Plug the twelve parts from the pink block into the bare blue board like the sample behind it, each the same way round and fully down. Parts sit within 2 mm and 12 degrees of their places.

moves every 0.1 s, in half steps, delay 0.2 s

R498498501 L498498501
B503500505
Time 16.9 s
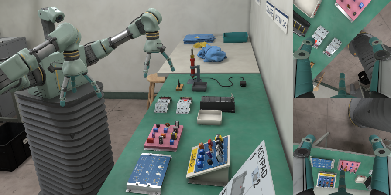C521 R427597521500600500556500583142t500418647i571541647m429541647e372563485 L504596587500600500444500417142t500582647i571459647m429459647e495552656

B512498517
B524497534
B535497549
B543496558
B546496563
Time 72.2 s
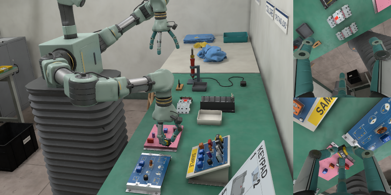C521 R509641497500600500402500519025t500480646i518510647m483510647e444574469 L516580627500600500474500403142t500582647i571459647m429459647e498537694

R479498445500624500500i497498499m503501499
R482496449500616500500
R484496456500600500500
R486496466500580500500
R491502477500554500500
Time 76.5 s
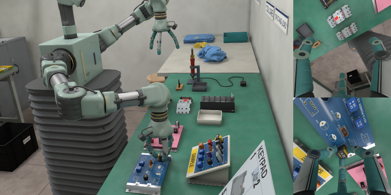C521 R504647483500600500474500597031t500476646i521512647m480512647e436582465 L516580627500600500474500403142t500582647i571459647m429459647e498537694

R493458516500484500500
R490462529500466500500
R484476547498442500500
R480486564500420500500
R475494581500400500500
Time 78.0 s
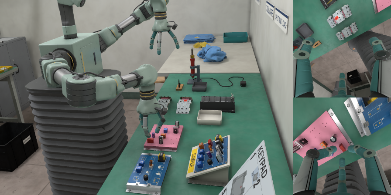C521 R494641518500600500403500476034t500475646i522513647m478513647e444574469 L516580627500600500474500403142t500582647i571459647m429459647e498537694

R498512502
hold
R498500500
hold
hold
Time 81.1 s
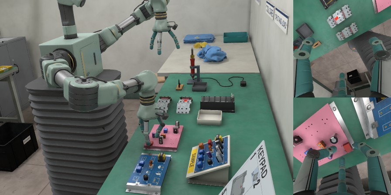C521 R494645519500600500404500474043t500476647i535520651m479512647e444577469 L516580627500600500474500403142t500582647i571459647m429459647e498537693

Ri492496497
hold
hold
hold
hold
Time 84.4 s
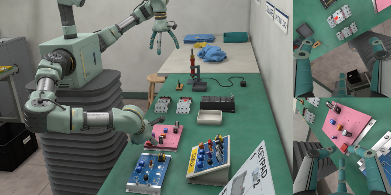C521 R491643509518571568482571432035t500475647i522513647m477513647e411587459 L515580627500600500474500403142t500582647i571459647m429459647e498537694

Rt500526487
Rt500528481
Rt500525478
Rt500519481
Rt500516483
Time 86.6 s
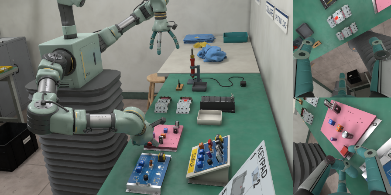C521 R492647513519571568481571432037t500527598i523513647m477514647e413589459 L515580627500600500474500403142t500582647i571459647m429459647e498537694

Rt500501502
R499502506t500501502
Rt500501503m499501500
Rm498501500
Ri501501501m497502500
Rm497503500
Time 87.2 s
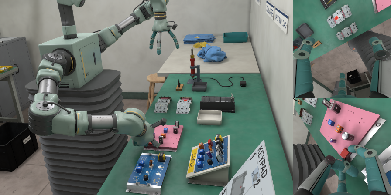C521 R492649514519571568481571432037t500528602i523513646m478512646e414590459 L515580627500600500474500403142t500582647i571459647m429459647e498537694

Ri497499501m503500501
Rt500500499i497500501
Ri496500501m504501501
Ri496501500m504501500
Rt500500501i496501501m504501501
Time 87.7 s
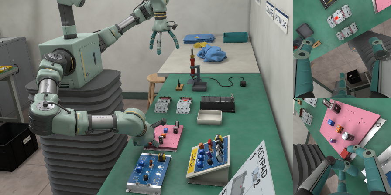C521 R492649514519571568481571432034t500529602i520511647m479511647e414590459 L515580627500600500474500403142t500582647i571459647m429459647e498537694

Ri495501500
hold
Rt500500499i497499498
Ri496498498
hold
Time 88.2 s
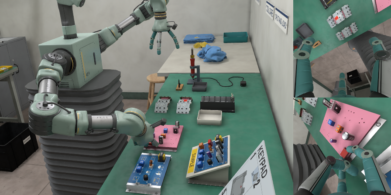C521 R492649514519571568481571432033t500529603i519511648m480511648e414590459 L515580627500600500474500403142t500582647i571459647m429459647e498537694

Rt500500501i493498498
Ri493499498m502502500
Ri492500498
Rm502501500
Rt500500499i492501497
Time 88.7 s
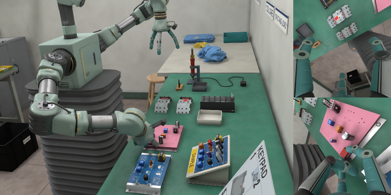C521 R492649514519571568481571432032t500529603i518510647m480510648e414590459 L515580627500600500474500403142t500582647i571459647m429459647e498537694

R498496502i493500498
R498492502
R498484502i494499498
R498476500i494498498
R498470500e502484498
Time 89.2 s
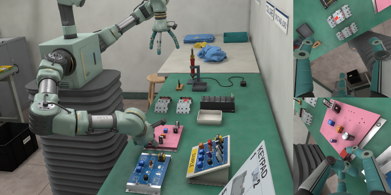C521 R492648514519571568481571432033t500529602i516511647m478511649e414590459 L516580627500600500474500403142t500582647i571459647m429459647e498537694

R498466500
R498468502
R498474502
R498482502
hold
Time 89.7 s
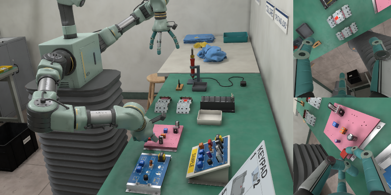C521 R492643514519571568481571432032t500529602i516510647m478512649e413587459 L515580627500600500474500403142t500582647i571459647m429459647e498537694

hold
hold
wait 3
R498490502
R498484502
R498474500
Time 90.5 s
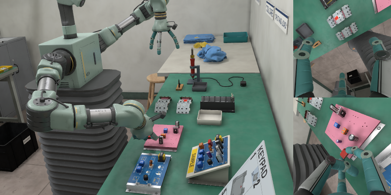C521 R492641514519571568481571432032t500529602i516510647m478512649e413586459 L515580627500600500474500403142t500582647i571459647m429459647e498537694

R500468502501504504500
R507472503505522521500
R515482505512544544500
R522490505518562562500
R526494504520572571500
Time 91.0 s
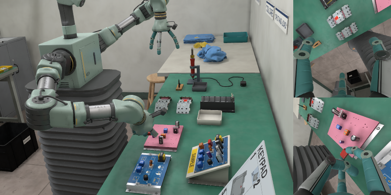C521 R493637514519571568466570437032t500529602i516510647m478512649e414585459 L515580627500600500474500403142t500582647i571459647m429459647e498537694

R526496504519576574500
R526498504519576576500
R526498504519576576500
R526498504519578576500e539492510
R526498504517578576500
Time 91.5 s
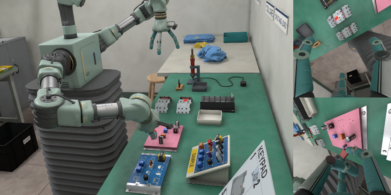C521 R499636515518571568412542480032t500529602i516510647m478512649e420585460 L516580627500600500474500403142t500582647i571459647m429459647e498537694

R526496504517578576500
R526496506515578576500
R526496504515578575500
R528496506515580575500
R528498504515580575500
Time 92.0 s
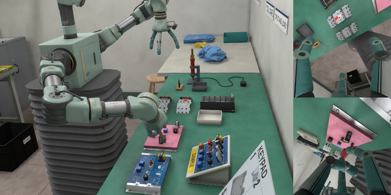C521 R505636516517572568407488536032t500529602i516510647m478512649e426583462 L516580627500600500474500403142t500582647i571459647m429459647e498537694

R528496504515580575500
R526496504515580575500
R526496506515582573500
R526498506513582573500
R524500505512580569500
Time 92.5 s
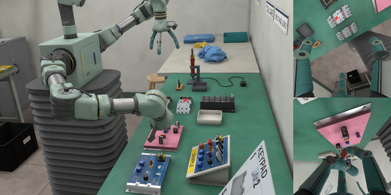C521 R511636516516573566460444573032t500529602i516510647m478512649e433581464 L516580627500600500474500403142t500582647i571459647m429459647e498537694

R524506505510572563500
R515528503508552543500
R507548503
R500554502502510510500
R498544500
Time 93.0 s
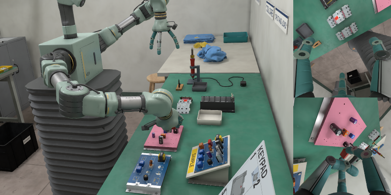C521 R515641517516575564519434573032t500529602i516510647m478512649e438582466 L516580627500600500474500403142t500582647i571459647m429459647e498537694

R498528502
hold
hold
hold
hold
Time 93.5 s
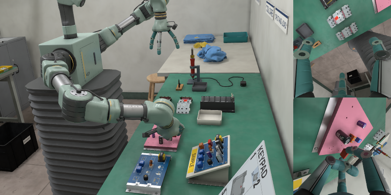C521 R515647517516575564521434572032t500529602i516510647m478512649e438585467 L516580627500600500474500403142t500582647i571459647m429459647e498537694

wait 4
R498500500502500500500
R498504500504500499500
R498508500
R498508500
R498506500
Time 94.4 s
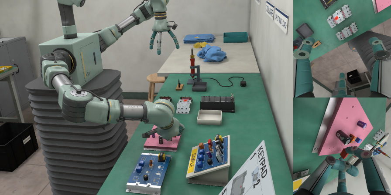C521 R515648517516574565521433572032t500529602i516510647m478512649e438586467 L516580627500600500474500403142t500582647i571459647m429459647e498537694

R498504500
R498504500
R500502500
hold
R500498502
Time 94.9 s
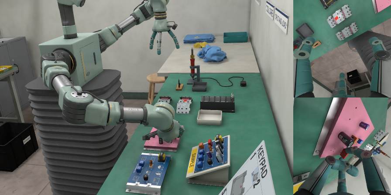C521 R515649517516574565520433571032t500529602i516510647m478512649e439587468 L516580627500600500474500403142t500582647i571459647m429459647e498537694

R499498504
R497498505
R495498505
R495498503
R494498501
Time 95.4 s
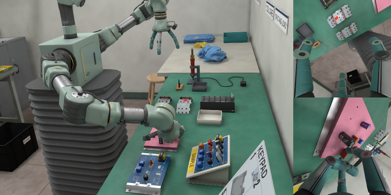C521 R516650517516574565521433571032t500529602i516510647m478512649e439587468 L516580627500600500474500403142t500582647i571459647m429459647e498537694

R494498499
hold
R496498499
R498498498
hold
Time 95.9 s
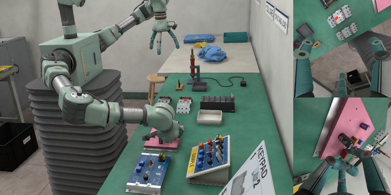C521 R515650517516574565520433571033t500529602i516510647m477512649e438587467 L516580627500600500474500403142t500582647i571459647m429459647e498537694

R500496498
R502496500
hold
hold
R499498504
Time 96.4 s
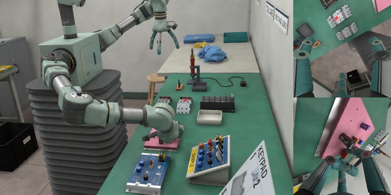C521 R515650516516574565520433571033t500529602i516510647m477512649e438587468 L515580627500600500474500403142t500582647i571459647m429459647e498537694

R497500505
R497502505
R497502503
hold
hold
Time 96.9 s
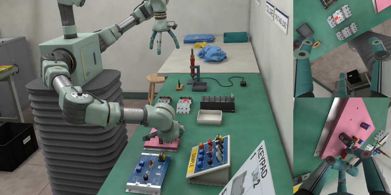C521 R515650517516574565520433571033t500529602i515510647m477513649e439587468 L515580627500600500474500403142t500582647i571459647m429459647e498537694

hold
hold
hold
R496504501
hold
R498506500
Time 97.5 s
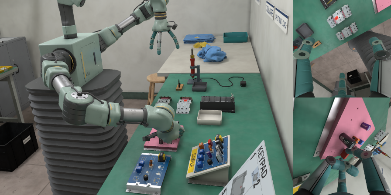C521 R515650517516574565520433571033t500529602i515510647m477513649e439587468 L516580627500600500474500403142t500582647i571459647m429459647e498537694

R498504502
hold
hold
hold
hold
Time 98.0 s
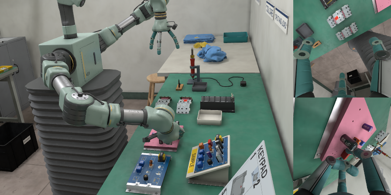C521 R515651517516574565520433571033t500529602i515510647m477513649e439588468 L515580627500600500474500403142t500582647i571459647m429459647e498537694

hold
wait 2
Rt500500501i503501500m498502500
Rm498502499
Rt500499499i502502499
Rt500499499i502502499m498502499
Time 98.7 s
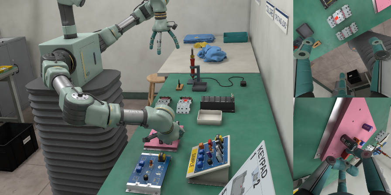C521 R515652517516574565521433571035t500529602i517511647m476514649e439588468 L516580627500600500474500403142t500582647i571459647m429459647e498537694

Rt500499500i503502500m499500499
Rt500500501i504501500m501499499
Ri504501501
Rm502499499
Rt500500499
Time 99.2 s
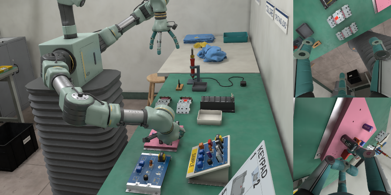C521 R515652517516574565521433571038t500528602i521513646m476514647e439588468 L516580627500600500474500403142t500582647i571459647m429459647e498537694

Ri501500500
hold
Rt500500501
hold
hold
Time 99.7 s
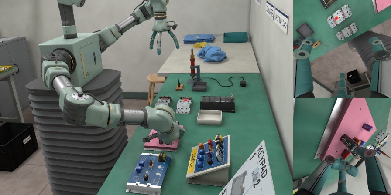C521 R515652517516574565520433571038t500528602i523513647m477514647e439588468 L516580627500600500474500403142t500582647i571459647m429459647e498537694

R498486500
R498474500t500500499
R498456500
R498446502498498500500e503464497
R498444502485492499500t500500501e517454502
R499448504469482501500t500500501
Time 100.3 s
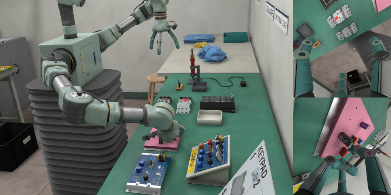C521 R515647517516574565520433571038t500528602i523513647m477514647e438585467 L516580627500600500474500403142t500582647i571459647m429459647e498537694

R499454506453472500500
R500460508443468501500
R500464508436464500500t500500499
R499466506436464500500
R501470506439466502500
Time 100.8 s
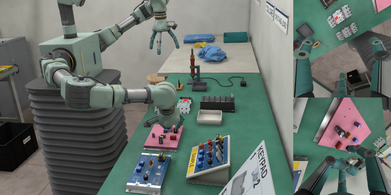C521 R515638517507589545508455589038t500528603i523513647m477514647e446570471 L516580627500600500474500403142t500582647i571459647m429459647e498537694

R499472504445468500500t500500501
R499478504453474500500t500500501
R499482504465480500500
R498488502478488501500
Rt500500499
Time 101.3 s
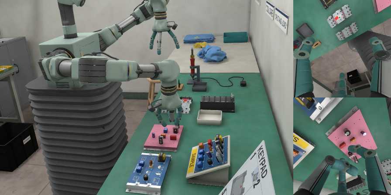C521 R515633517501600507486494599038t500528603i523513647m477514647e456557479 L516580627500600500474500403142t500582647i571459647m429459647e498537694

hold
hold
Rt500500501
Rt500500501
Rt500471535i496498500m504497500
Rt500457541
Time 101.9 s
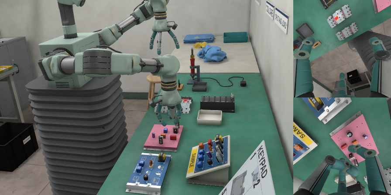C521 R515633517500600500482500598038t500528602i523513647m477514647e457555481 L516580627500600500474500403142t500582647i571459647m429459647e498537694

Rt500456537
hold
Rt500487505
hold
hold
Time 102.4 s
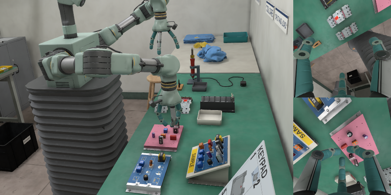C521 R515633517500600500482500598025t500483645i519511647m481511647e457555481 L516580627500600500474500403142t500582647i571459647m429459647e498537694

Rt500498501
hold
hold
R498498502500484500500t500501500i499499500m501500500
R499498504500464500500
R500498508500438500500
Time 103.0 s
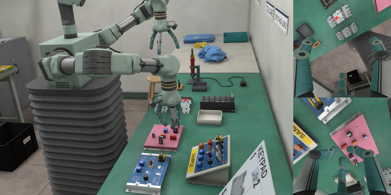C521 R515633517500600500480500598028t500478647i519511647m481511647e457555481 L516580627500600500474500403142t500582647i571459647m429459647e498537694

R502496510500416500500
R503496512500396500500
R503500514500382500500
R503512514500374500500
R503526514500372500500
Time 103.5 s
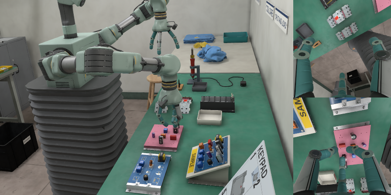C521 R516633519500600500428500569026t500479647i518510647m482511647e459554483 L516580627500600500474500403142t500582647i571459647m429459647e498537694

R503540512500378500500e520516516
R503548512500390500500e520520516
R502546508500410500500e518518514
R499536506500432500500e515520511
R499524504500458500500
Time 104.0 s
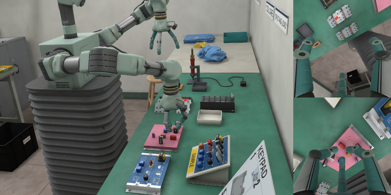C521 R517641521500600500400500492026t500479647i518510647m482511647e462557485 L516580627500600500474500403142t500582647i571459647m429459647e498537694

R498512502
R498506500
hold
hold
hold
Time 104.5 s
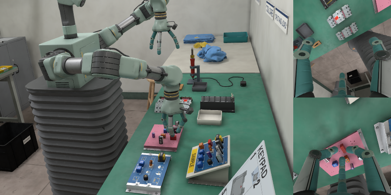C521 R517644522499600500404499474026t500479647i518510647m482511647e463558486 L516580627500600500474500403142t500582647i571459647m429459647e498537694

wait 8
R498502498
R498510498
R498516498
R498520500
R498518500
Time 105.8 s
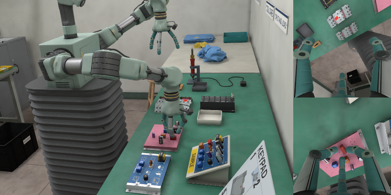C521 R517646521499600500403499474026t500479647i518510647m482511647e463560486 L516580627500600500474500403142t500582647i571459647m429459647e498537694

R498514500
hold
hold
hold
hold
